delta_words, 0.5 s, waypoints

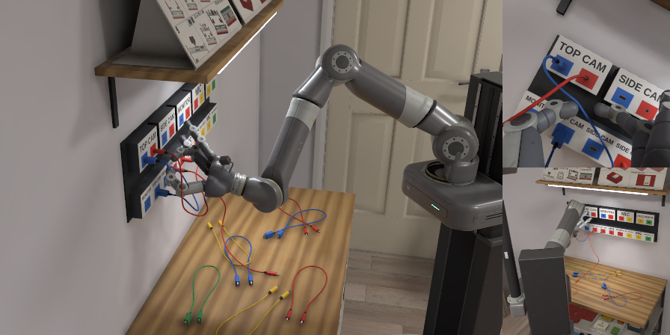R -211 671 1449, -96 -28 7, 19 -43 88, 25, tips 0 -25 158, 30 125 157, 0 23 160, -30 120 161. Base. Camera 1852, 0 42 91, 100 -1 0

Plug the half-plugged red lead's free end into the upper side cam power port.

R right 13 down 9 near 5 tipaway 7 ccw 3 tipleft 2 close 1t500500500i500500500m500500500r500505496 B500500500
